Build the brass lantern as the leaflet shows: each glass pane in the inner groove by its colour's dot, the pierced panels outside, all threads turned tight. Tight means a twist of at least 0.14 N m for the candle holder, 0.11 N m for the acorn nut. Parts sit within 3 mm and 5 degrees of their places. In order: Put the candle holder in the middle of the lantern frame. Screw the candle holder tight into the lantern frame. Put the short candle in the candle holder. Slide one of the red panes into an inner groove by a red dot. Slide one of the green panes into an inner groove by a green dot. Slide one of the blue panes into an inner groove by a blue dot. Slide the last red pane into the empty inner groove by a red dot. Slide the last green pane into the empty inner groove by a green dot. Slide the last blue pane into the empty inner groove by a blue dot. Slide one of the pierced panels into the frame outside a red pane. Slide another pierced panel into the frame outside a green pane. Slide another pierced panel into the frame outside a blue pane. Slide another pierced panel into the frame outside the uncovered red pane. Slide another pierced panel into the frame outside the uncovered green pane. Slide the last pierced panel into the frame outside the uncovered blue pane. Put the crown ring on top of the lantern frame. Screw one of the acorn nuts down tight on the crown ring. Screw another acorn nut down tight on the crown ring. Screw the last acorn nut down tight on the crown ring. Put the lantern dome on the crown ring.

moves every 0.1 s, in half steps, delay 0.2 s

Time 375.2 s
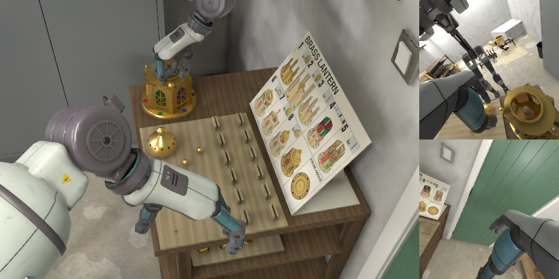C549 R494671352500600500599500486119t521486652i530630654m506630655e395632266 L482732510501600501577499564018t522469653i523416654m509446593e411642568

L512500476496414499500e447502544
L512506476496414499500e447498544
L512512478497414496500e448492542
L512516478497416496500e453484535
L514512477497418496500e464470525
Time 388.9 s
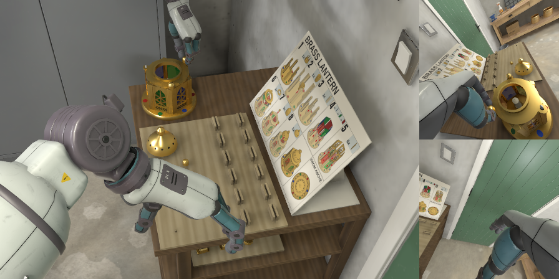C549 R493671352500600500599500486119t521486652i530630654m506630655e395632266 L488742545502600500457501590003t523458653i524426655m509444579e375650591

L500502498500600502500
L502500498502604502500e601512440
L500502498503606504500
L500500498505608503500e597498428
L500500498505608503500t499486496
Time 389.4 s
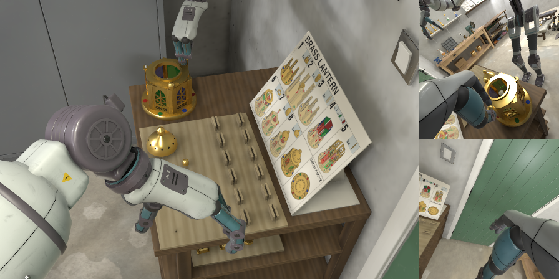C549 R493671352500600500599500486119t521486652i530630654m506630655e395632266 L488742544503600498540500591003t523458653i524426655m509444579e397655578

L500500498505608503500e572486439
L498502498505608503500
L500500498507606503500e542476462
L500500498507578503500
L500500498504544501500
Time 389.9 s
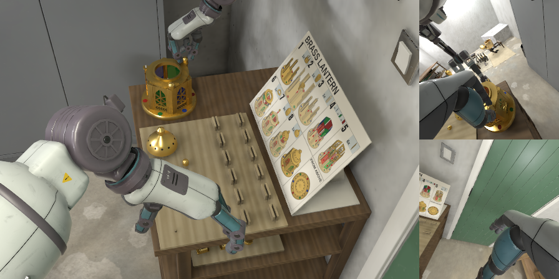C549 R493671352500600500599500486119t521486652i530630654m506630655e395632266 L488743544502600497599498514003t523458653i524426655m509444579e413651565

L500500500504526501500
L500500500504522501500
hold
L500500500502504500500
hold
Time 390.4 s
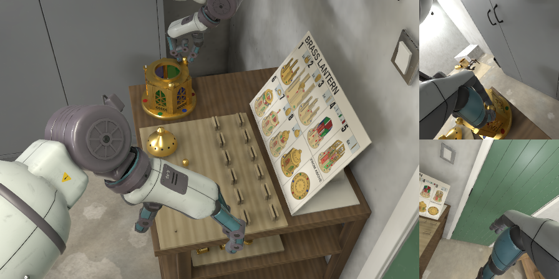C549 R493671352500600500599500486119t521486652i530630654m506630655e395632266 L488743544501600498599498487003t522458653i524425655m509444579e415649564

hold
L498500500502498502500t500493498i501508498
L498498500502494502500t500499500i500501500
L498496500502488502500t500501500i500499500e502496500
L500496500500478500500
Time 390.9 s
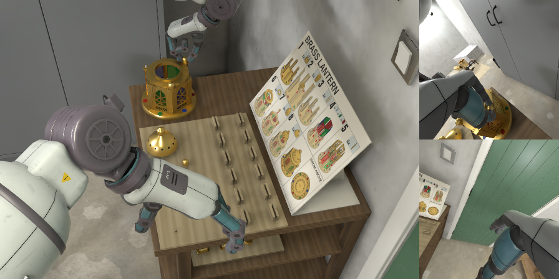C549 R493671352500600500599500486119t521486652i530630654m506630655e395632266 L487742544501600499599499488004t522459653i524425655m509444579e415649564

L500496500500462500500i500499500
L500498502500444500500t500501500i500499500
L500500502500422500500t500503500i499497500e479516518
L501502504500402500500
L501500504498394500500m500500501e447516546
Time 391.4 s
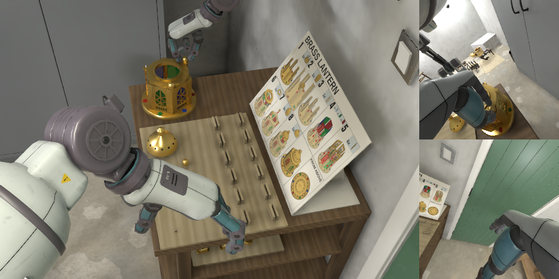C549 R493671352500600500599500486119t521486652i530630654m506630655e395632266 L488742544501600500595499532007t522461653i523423655m509444579e412652566

L499502504498392498500t500501500i500499500m500499504
L500498502498392498500t500501500m500502508e418504565
L498500502498392498500i500499500m500501506
L498498502497392496500e398492567
L498500502497394496500m500500503
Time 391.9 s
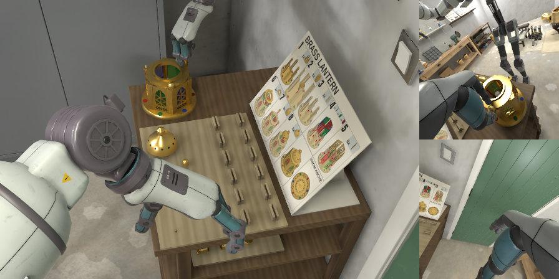C549 R493671352500600500599500486119t521486652i530630654m506630655e395632266 L488742544500600501523499597010t522463653i523420655m509445586e395654580

L498496502497402496500e406478553
L496500501497410496500t499501500m500500503
L498498500497420494500m499500503e436466531
L500496500499432494500
L500498500499440496500m500500503
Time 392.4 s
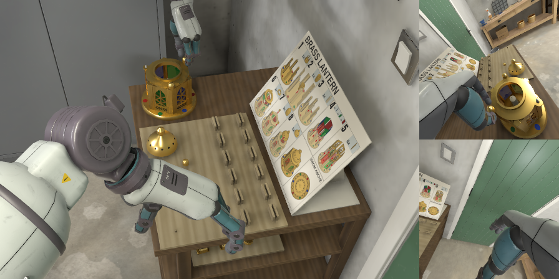C549 R493671352500600500599500486119t521486652i530630654m506630655e395632266 L488741545500600500433500575011t521464653i523420655m508446590e373647592

L498502498500450498500e487456506
L498500500500458498500
L498500500500460498500e496466501
L498502498500460500500e490494504
L500500498502460500500e485516507
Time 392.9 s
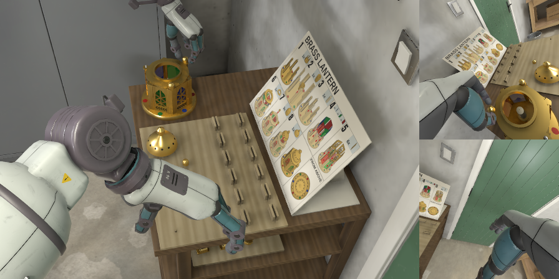C549 R493671352500600500599500486119t521486652i530630654m506630655e395632266 L488741545500600499408501539011t521464653i523420655m509446593e370636594

L498502500502458500500
L500498500502452498500
L500498500502446498500
L500500500502440500500e506526497
L500500500502428500500
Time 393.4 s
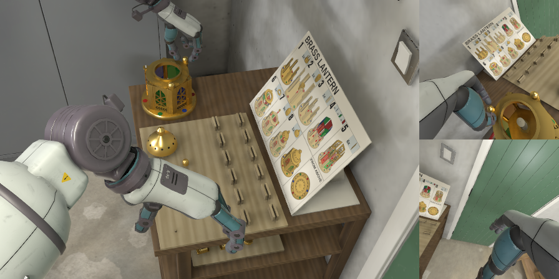C549 R493671352500600500599500486119t521486652i530630654m506630655e395632266 L487741545501600499400501500011t521464653i523420655m509446593e367642595

L502500500502416500500e540524483
L500502498502406502500
L501500496502400502500e577522464
L499504496502398502500
L499500496505404503500e587522452
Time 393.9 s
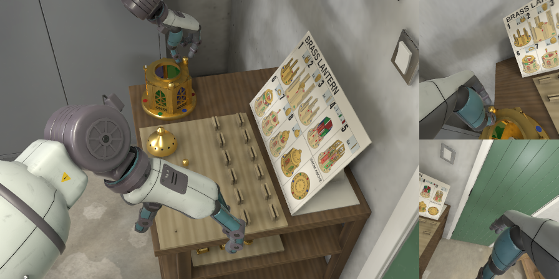C549 R493671352500600500599500486119t521486652i530630654m506630655e395632266 L487741545502600497438499421011t521464653i523420655m509446593e378649590

L497502496503422504500
L500500498503442504500
L498504500503454504500e543514470
L498506498503466504500
L500504498501482504500
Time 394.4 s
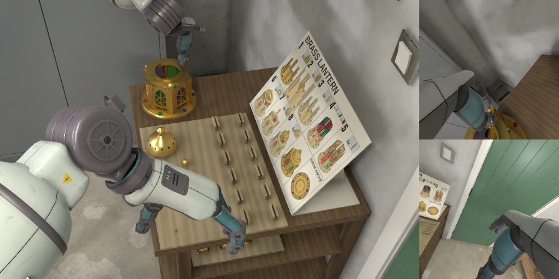C549 R493671352500600500599500486119t521486652i530630654m506630655e395632266 L487742545502600499495499400011t521464653i523420655m509446593e394654581

hold
hold
hold
L498502500502502502500t500498500i500504500
L498502500502504502500t500496500i500506500
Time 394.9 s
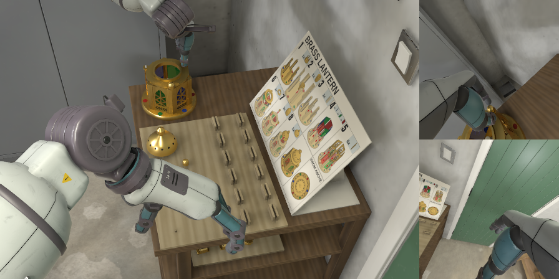C549 R493671352500600500599500486119t521486652i530630654m506630655e395632266 L487742545501600499500499400011t521464653i523420655m509446593e396655579

L500502500502508500500i501506500
L500500500500514500500t500496500
L500500500500526500500t500501500
L500500500500538500500t501496499i501507498m500500499e475484519
L498500500500554500500t501491497i502512496m500501496
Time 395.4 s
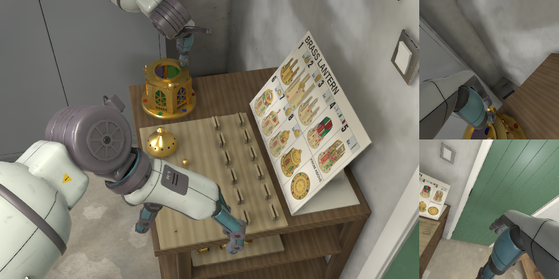C549 R493671352500600500599500486119t521486652i530630654m506630655e395632266 L487743545500600500484500401005t521461653i524425656m509446593e394655581

L500500500498570500500t501487496i502515495
L498500500498586500500m500500496e428476543
L498498500498598498500m500500496
L498500500496604499500m500500496e416474541
L498500500496600499500m500500496
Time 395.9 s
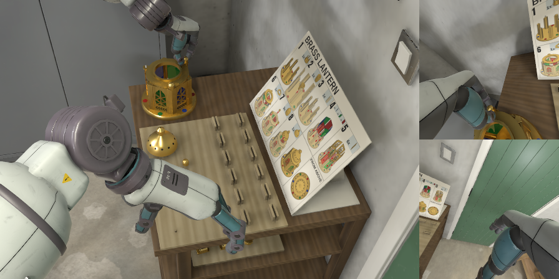C549 R493671352500600500599500486119t521486652i530630654m506630655e395632266 L487743545499600501426500433002t521459652i524426655m509446587e379649590

L498498500496588499500m500500496e447474521
L498500500496578501500
L498500500496566501500m500500496e487468506
L498500500496554499500e504458499
L498500500496546499500
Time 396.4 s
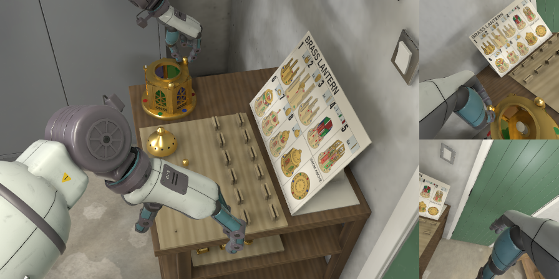C549 R494671352500600500599500486119t521486652i530630654m506630655e395632266 L488742545500600501401500511002t521458652i524426655m509446580e368641594

L498498500498542500500t502489497m500498499
L500500500498540502500e508496497
L500500500498538502500e498526500
L500498500498540500500
L498500500498544500500
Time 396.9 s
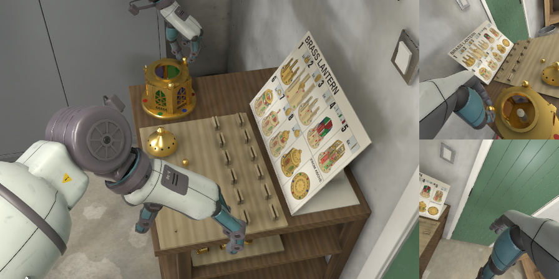C549 R494671352500600500599500486119t521486652i530630654m506630655e395632266 L488742545501600501411500545003t521459652i524426655m509444579e370638594

L500500500498548502500
L500500500500556502500
L500500500500564500500e530538487
L500500500498572500500
L500500500498582502500e565530468
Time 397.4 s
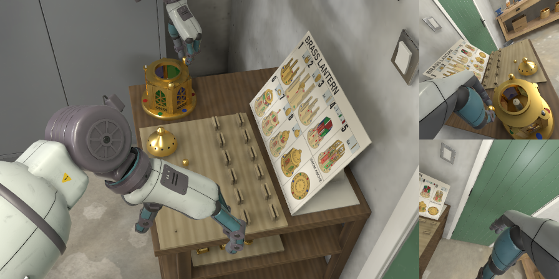C549 R493671352500600500599500486119t521486652i530630654m506630655e395632266 L488742545501600501449500586003t521459652i524426655m509444579e373649592

L500500500500592502500
L500500498502600502500e594514445
L500500498503604504500
L500500498503606504500e601500429
L500500498505608503500
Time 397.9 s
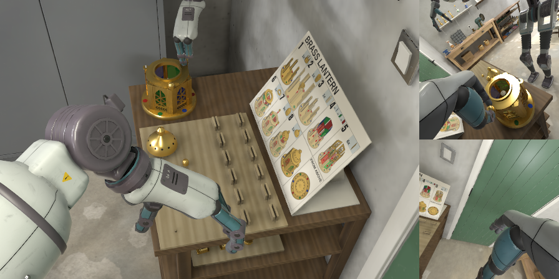C549 R494671352500600500599500486119t521486652i530630654m506630655e395632266 L488743544502600499536500593003t521459652i524426655m509444579e394655580

L500498500505608503500e582488435
L500500500505608503500
L500498500507608503500e553478454
L500498500506598501500
L500498500504566501500
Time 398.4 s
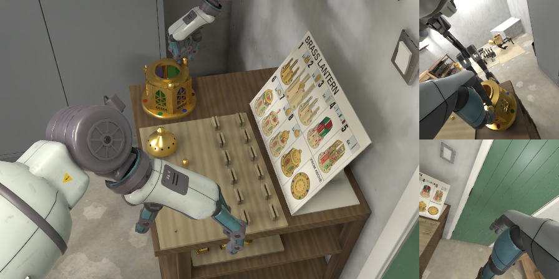C549 R494671352500600500599500486119t521486652i530630654m506630655e395632266 L487743544501600498596499528004t521459653i524427655m509444579e412653566

L500498500504538501500e512484488
L500498500504526501500
L500498500504522499500
hold
hold
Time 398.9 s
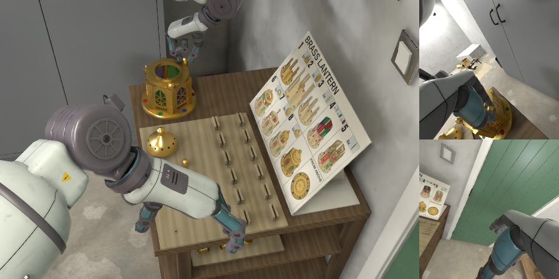C549 R493671352500600500599500486119t521486652i530630654m506630655e395632266 L487743544501600499599499486004t522459653i524427655m509444579e415649563

hold
hold
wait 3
L500496502t500492498i501509497
L500496502500496500500t500498500i500502500
L500494502500488500500t500501500i500499500
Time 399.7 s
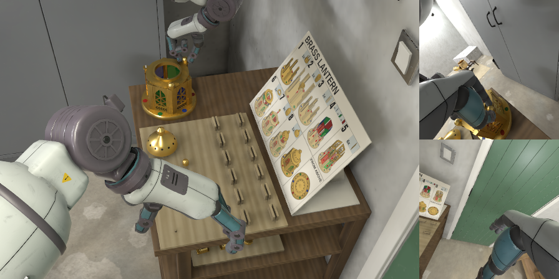C549 R493671352500600500599500486119t521486652i530630654m506630655e395632266 L487743544501600500599499486004t521460653i524426655m509444579e415649564

L500494500500478500500
L500496500500462500500t501501500e497506505
L500500502500444500500t501502500i500499500
L500500502500422500500t500504500i499496500e481518518
L500502502500402498500t500503500
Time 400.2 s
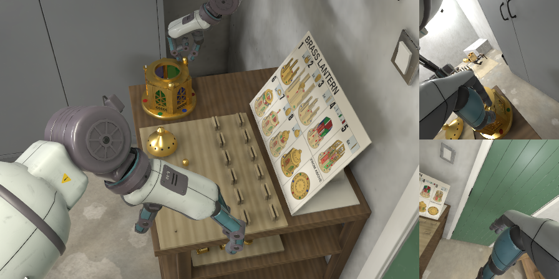C549 R493671352500600500599500486119t521486652i530630654m506630655e395632266 L487742544501600501599499515006t522461653i524425655m509444579e414651565

L500502502500392498500t500501500i500496500m500501503e449516545
L499502504498392498500i500498500m500501504
L500498502497392496500m500501509e418504565
L498500502497392496500m500500506
L498498502497392496500m500499505e398494569
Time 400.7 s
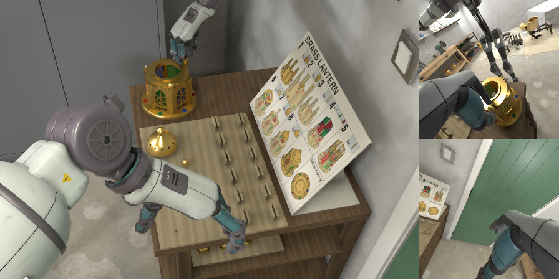C549 R493671352500600500599500486119t521486652i530630654m506630655e395632266 L488742545500600502533498594010t522464653i523420655m509445586e399654577

L498500502497394496500m500500503
L498498502497402494500m500500503e406480553
L498498500497410494500m499500503
L500498500497420494500e436466531
L500500500499432494500m500500502
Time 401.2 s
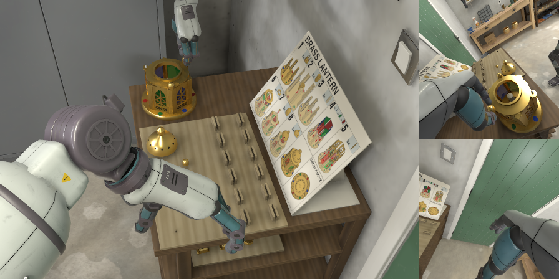C549 R493671352500600500599500486119t521486652i530630654m506630655e395632266 L488741545499600501445498583011t522464653i523420655m508445591e376650591

L498498500499440496500m500501501
L498498498500448498500
L498500498500456498500e496456501
L498500498500458498500e494470501
L500498498502458498500e485500505
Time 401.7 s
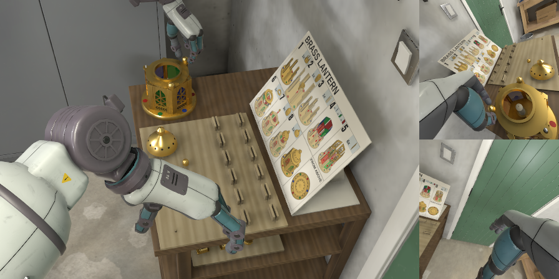C549 R493671352500600500599500486119t521486652i530630654m506630655e395632266 L488741545499600500413500549010t522464653i523420655m508446593e370639594

L498502498502458498500
L500500500502458498500
L500500500502452500500
L500500500500446500500
L500500500502436498500
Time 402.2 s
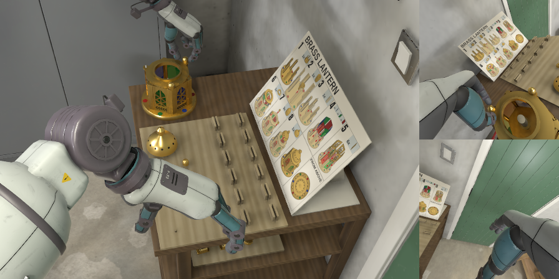C549 R493671352500600500599500486119t521486652i530630654m506630655e395632266 L487741545500600499400500504010t522464653i523420655m508446593e367641595

L500500500502424498500
L500500500502414500500e544528482
L500502498504406501500
L500502498504400501500t500501501e581522463
L499502496504396501500
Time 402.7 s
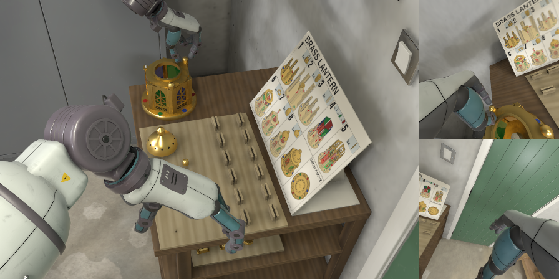C549 R493671352500600500599500486119t521486652i530630654m506630655e395632266 L487741545501600498426499432010t522463653i523420655m508446593e374649592

L499500496504406501500e583522453
L499500496505428503500
L500500498503446504500
L498506498501456504500
L498506498503468504500
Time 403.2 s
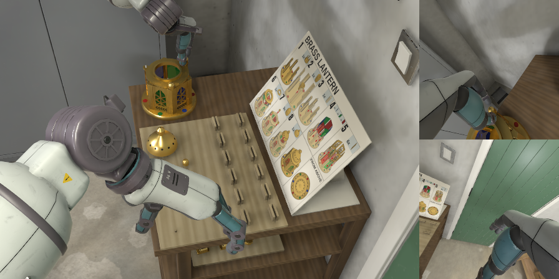C549 R493671352500600500599500486119t521486652i530630654m506630655e395632266 L487742545502600499489499401011t521464654i523420655m508446593e392655582

hold
hold
hold
hold
hold
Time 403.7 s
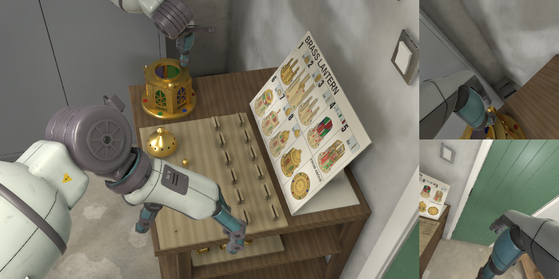C549 R493671352500600500599500486119t521486652i530630654m506630655e395632266 L487742545500600500499500400011t521464654i523420655m508446593e395658579

L500502502
hold
L500502500
Le500494500
hold
hold
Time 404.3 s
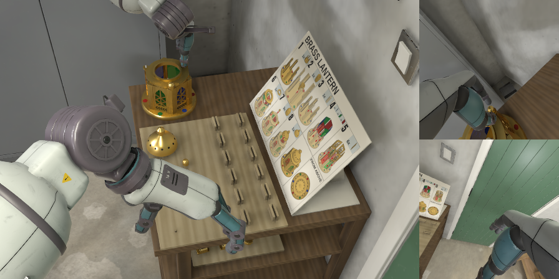C549 R493671352500600500599500486119t521486652i530630654m506630655e395632266 L487743545500600500499500400011t521464654i523420655m508446593e395657579

L498502500498500500500t500497500i500502500
L500502500498502498500t500493500i500505500
L502502500498508498500i500505500
L500500500500514500500t500498499i500501499
L500498500500526500500t501495498i501504498m500500499
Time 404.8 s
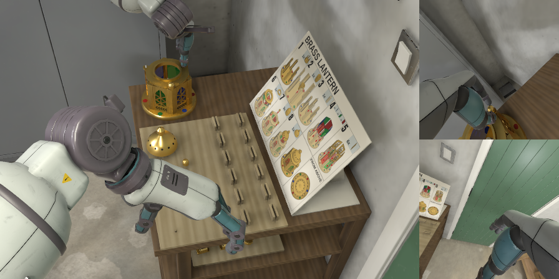C549 R493671352500600500599500486119t521486652i530630654m506630655e395632266 L487743545501600499497499400005t521460654i523423655m508446592e394657580

L500500500500538500500t501490496i501509497m500500496
L500500502500554500500t501487496i502513496e460478529
L500500502500568498500m500500496
L498500502498586498500m500500496e426474543
L500498502498600498500m500500496
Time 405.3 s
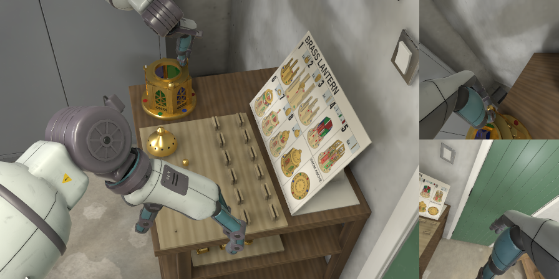C549 R493671352500600500599500486119t521486652i530630654m506630655e395632266 L487743545500600500455500411003t521459653i524426654m508446588e386653585

L500500502498604498500m500500496e416476541
L500500502498600498500
L500498500496588499500t501487496m500500496e449474521
L500500500496576499500
L500500500496564499500m500500497e487468506
